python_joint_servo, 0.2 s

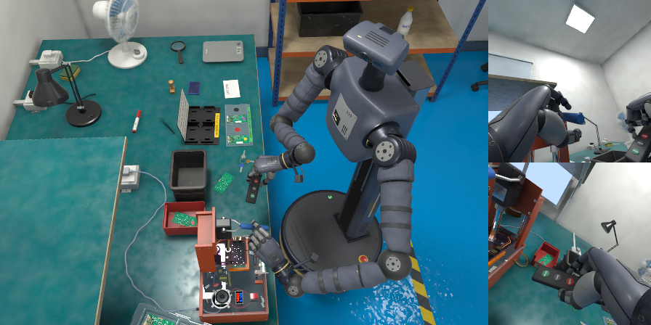R joints 31 3 -69 118 -32 -115 73, 445 18 219, 38 -4 -92, 87 -33 37, 20, tips 16 22 124, 15 69 125, 7 45 63, -11 43 55, -22 42 50. L joints 38 60 -65 81 23 68 65, 516 228 287, 21 -96 -17, -32 10 -94, 26, tips 15 -18 125, 15 -75 125, 6 -43 74, -10 -40 66, -21 -39 59. Torso joints 739. Base. Camera 760 838 1542, -19 -56 -81, -95 32 0
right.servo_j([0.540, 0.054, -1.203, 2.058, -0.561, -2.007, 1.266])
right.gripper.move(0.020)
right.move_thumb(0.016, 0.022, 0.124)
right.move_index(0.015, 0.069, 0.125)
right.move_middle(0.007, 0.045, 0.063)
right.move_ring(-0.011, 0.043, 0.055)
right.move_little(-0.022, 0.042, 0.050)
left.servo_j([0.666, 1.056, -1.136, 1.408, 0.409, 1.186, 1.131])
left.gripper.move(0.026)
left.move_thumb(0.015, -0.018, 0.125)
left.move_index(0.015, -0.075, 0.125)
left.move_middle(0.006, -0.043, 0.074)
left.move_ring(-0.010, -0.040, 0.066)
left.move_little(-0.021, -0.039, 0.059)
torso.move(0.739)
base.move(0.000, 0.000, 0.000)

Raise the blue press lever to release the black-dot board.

right.servo_j([0.524, 0.053, -1.199, 2.042, -0.575, -1.997, 1.297])
right.gripper.move(0.004)
right.move_thumb(0.018, 0.048, 0.117)
right.move_index(0.020, 0.043, 0.116)
right.move_ring(-0.011, 0.044, 0.055)
left.servo_j([0.675, 1.091, -1.139, 1.456, 0.414, 1.140, 1.162])
left.move_thumb(0.015, -0.017, 0.124)
left.move_little(-0.020, -0.039, 0.059)
